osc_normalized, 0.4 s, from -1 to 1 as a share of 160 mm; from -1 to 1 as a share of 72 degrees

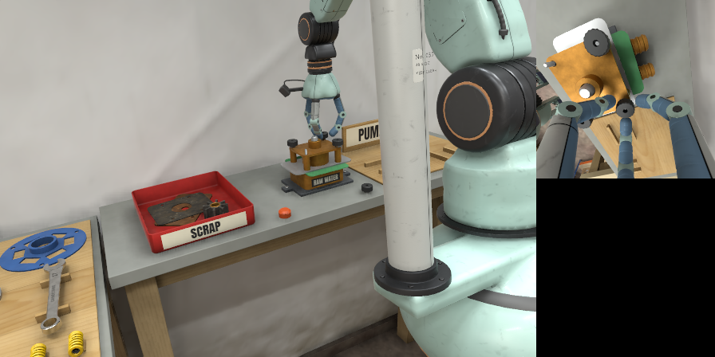R 454 -1 112, -1 0 -100, 64 -77 -1, 32, tips 0 -24 146, 21 12 147, -21 13 147. Base. Camera -411 515 408, 86 -35 -38, -41 -91 -9

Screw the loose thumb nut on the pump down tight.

[0.000, 0.000, 0.000, 0.006, -0.005, 0.713, 0.54, 0.000, 0.000, 0.000, 0.000, 0.000, 0.000, 0.000, 0.000, 0.000, 0.000, 0.000, 0.000]
